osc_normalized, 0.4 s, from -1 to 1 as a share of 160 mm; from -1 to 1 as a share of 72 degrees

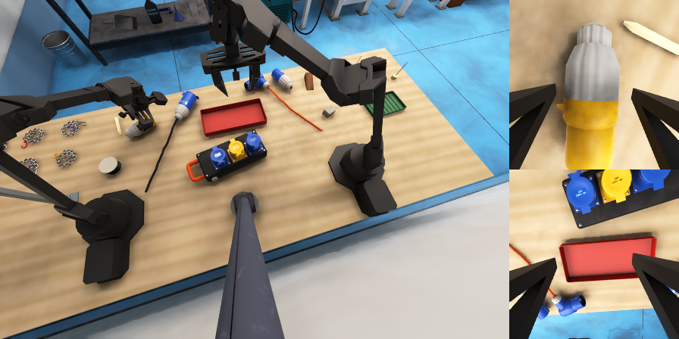R 287 -52 271, 1 -4 -100, 1 100 -4, 66. L 428 368 45, 3 46 -89, 85 45 26, 66. Camera -105 -12 642, 35 -8 -93, -22 -98 0

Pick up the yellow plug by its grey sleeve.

[0.000, 0.000, 0.000, 0.000, 0.000, 0.000, -1.00, 0.007, 0.058, -0.119, 0.000, 0.002, -0.007, -0.67]
